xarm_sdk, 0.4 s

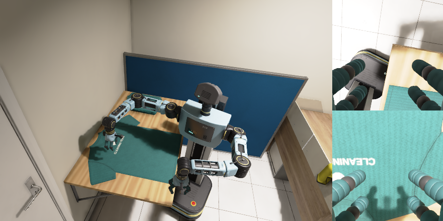R 414 -518 138, 0 0 -100, 95 31 0, 49, tips 19 -33 131, 19 32 131, -19 32 131, -19 -32 131. L 510 52 207, 0 0 -100, 47 -88 0, 54, tips 19 36 131, 19 -34 131, -19 -34 131, -19 34 131. Base. Camera 1117 208 1259, -71 -33 -62, -48 87 8
right.set_servo_cartesian([414.2, -518.2, 138.5, -179.8, 0.0, 108.1])
right.set_gripper_position(374)
right.move_thumb(18.6, -33.2, 130.9)
right.move_index(18.6, 32.2, 130.8)
right.move_middle(-18.6, 32.2, 130.8)
right.move_ring(-18.6, -32.2, 130.8)
left.set_servo_cartesian([509.6, 52.0, 206.7, -180.0, -0.1, 27.9])
left.set_gripper_position(410)
left.move_thumb(18.6, 36.0, 131.1)
left.move_index(18.6, -34.1, 131.0)
left.move_middle(-18.6, -34.1, 131.0)
left.move_ring(-18.6, 34.2, 130.9)
base.move(0.0, 0.0, 0.0)

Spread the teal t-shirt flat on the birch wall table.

right.set_servo_cartesian([428.2, -547.7, 123.8, -179.7, 0.5, 107.9])
right.set_gripper_position(454)
right.move_thumb(18.6, -38.2, 131.0)
right.move_index(18.6, 38.0, 131.3)
right.move_middle(-18.6, 38.0, 131.3)
right.move_ring(-18.6, -38.0, 131.3)
left.set_servo_cartesian([470.1, 25.1, 186.1, -179.8, 0.3, 43.7])
left.set_gripper_position(455)
left.move_thumb(18.6, 37.9, 131.1)
left.move_index(18.6, -38.0, 131.0)
left.move_middle(-18.6, -38.0, 131.0)
left.move_ring(-18.6, 38.2, 131.0)
